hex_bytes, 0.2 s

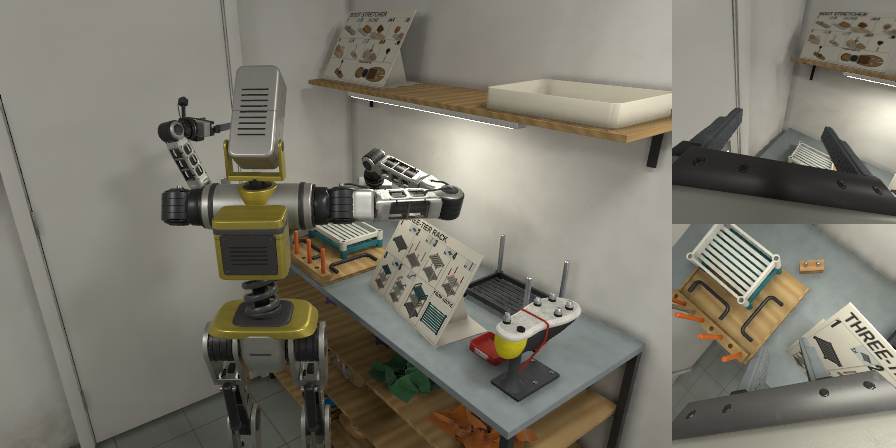R 118 619 1631, 5 90 43, 100 -2 -8, 42. L -420 339 1735, 47 7 88, 88 7 -47, 110. Base. Camera 914, -1 38 92, 100 3 0

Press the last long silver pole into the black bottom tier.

8835C58BF8617ED7589E2800800800800800800000800800800
